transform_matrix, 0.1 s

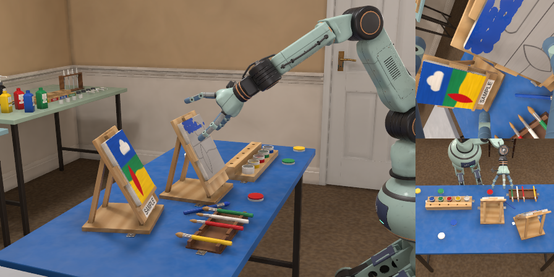R 627 141 272, 76 -21 -61, -59 15 -79, 142, tips 0 -83 146, 70 41 147, -71 41 147. Base. Camera 427 1634 608, 12 -96 -25, -99 -12 -1
matrix: -0.262 -0.590 0.764 0.627 -0.965 0.152 -0.214 0.141 0.010 -0.793 -0.609 0.272; gripper: 0.142; thumb: 0.000 -0.083 0.146; index: 0.070 0.041 0.147; middle: -0.071 0.041 0.147
base: 0.000 0.000 0.000

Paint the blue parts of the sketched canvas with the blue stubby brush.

matrix: -0.287 -0.587 0.757 0.625 -0.958 0.188 -0.218 0.142 -0.014 -0.787 -0.616 0.269; gripper: 0.132; thumb: 0.000 -0.069 0.146; index: 0.060 0.035 0.147; middle: -0.061 0.035 0.147
